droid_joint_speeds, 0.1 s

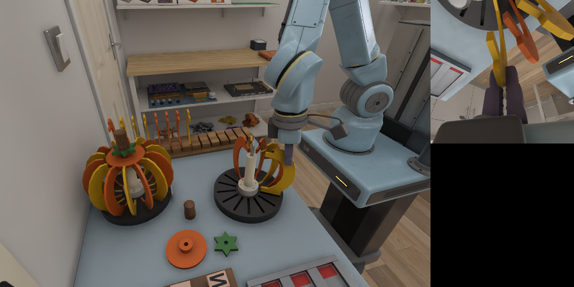R joints 15 28 48 117 -32 56 61, 432 177 997, -12 8 -99, -56 -83 0, 4. Torso joints 524. Camera 705 519 1311, -24 -79 -56, -96 28 1

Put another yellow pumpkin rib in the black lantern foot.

[-0.03, 0.03, -0.03, 0.03, -0.01, -0.07, 0.04, 1.00, 0.000]
